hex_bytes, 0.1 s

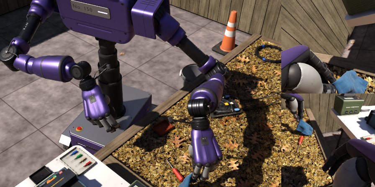R -146 1319 1378, 40 89 22, 15 18 -97, 49, tips 26 44 218, 41 120 219, 11 120 219, -17 70 116, -37 69 104. L 273 1377 1060, 0 100 -1, -19 1 98, 0, tips 26 -69 218, 42 -89 220, 11 -91 220, -18 -75 98, -39 -73 89. Camera 2066, 0 63 77, 100 0 0

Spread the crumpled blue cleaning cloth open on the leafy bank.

800800800800800800B4480080080080080080080080080080080080080080080083B8116FA8037FC87FFFF800800800800800800800800800800800800800800800
